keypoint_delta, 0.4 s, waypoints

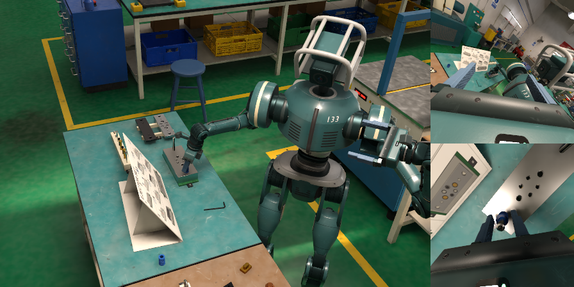R -85 1290 1600, -28 96 6, 24 1 97, 38. L 450 759 1091, -83 11 54, 46 -41 79, 110. Base. Camera 1367, 2 59 81, 100 -4 0

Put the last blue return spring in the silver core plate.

R499436491502501499501501499 L500500500 B500500500
